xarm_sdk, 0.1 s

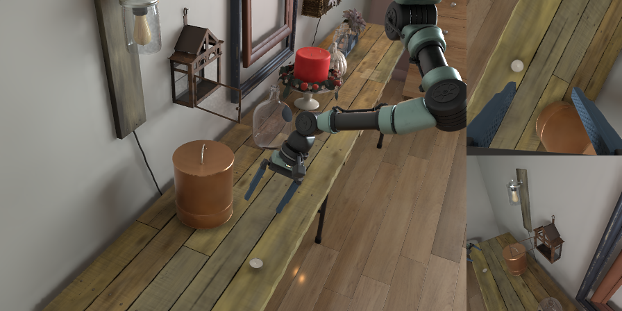R 417 156 232, 42 7 -90, 90 -15 41, 80. Camera 599 1056 1004, -9 -82 -57, -100 10 2
arm.set_servo_cartesian([416.9, 155.8, 232.4, 155.6, -7.6, 83.8])
arm.set_gripper_position(850)

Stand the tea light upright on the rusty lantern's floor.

arm.set_servo_cartesian([413.2, 156.4, 199.2, 157.6, -16.1, 79.9])
